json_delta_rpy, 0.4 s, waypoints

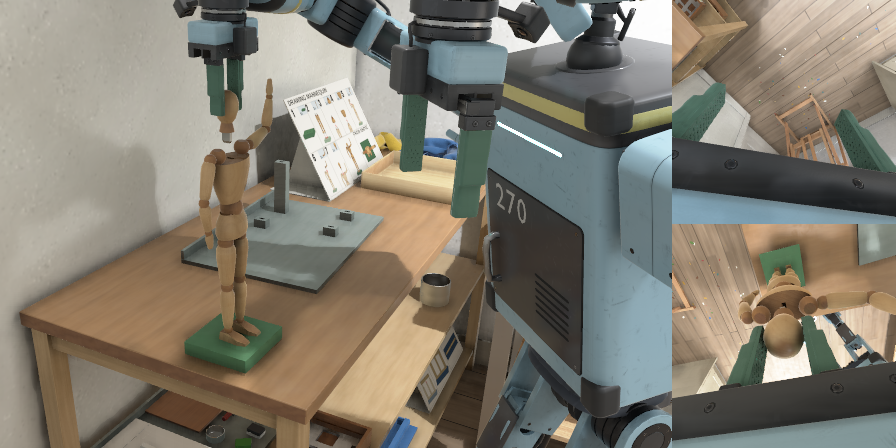R 512 -182 421, 0 -1 -100, -63 -77 1, 35. L 376 278 454, 0 0 -100, 0 100 0, 110. Base. Camera 607 781 634, -25 -89 -38, -97 26 4

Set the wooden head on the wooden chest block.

{"right": {"position": {"x": -2.3, "y": 1.7, "z": -1.7}, "rotation": {"roll": 0.2, "pitch": 0.2, "yaw": 0.0}, "grip": 0.23}, "left": {"position": {"x": 0.4, "y": -0.3, "z": -0.1}}, "base": {"forward": -0.1, "left": -0.1, "turn_left": 0.0}}
